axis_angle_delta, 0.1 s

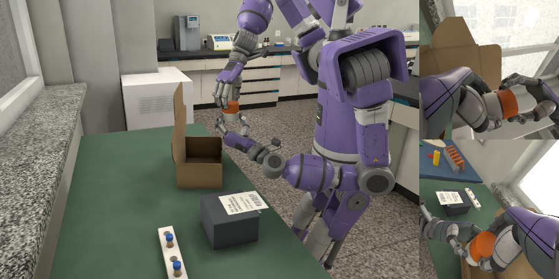R 348 2 1168, -1 0 -100, 61 79 0, 49, tips 14 16 124, 21 80 126, 5 79 125, -12 74 122. L 344 11 1120, 14 -84 53, -99 -16 0, 49, tips 16 -16 124, 21 -80 125, 4 -80 126, -12 -73 121. Base. Camera 392 996 1455, 3 -92 -39, -100 -2 -1

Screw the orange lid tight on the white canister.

right position: -0.1 0.2 0.0; rotation: 0.00 -0.05 -1.00 5.8; gripper: 3.4; thumb: 0.4 2.9 -0.7; index: 0.0 -1.7 -0.3; middle: -0.1 -1.2 -0.4; ring: 0.0 0.0 0.0
left position: 0.0 0.1 0.1; rotation: 0.31 0.48 0.82 0.2; gripper: 3.4; thumb: 0.4 -4.2 -1.5; index: -0.1 2.8 -0.6; middle: 0.0 1.6 -0.4; ring: 0.0 0.0 0.0
base: 0.0 0.0 0.0
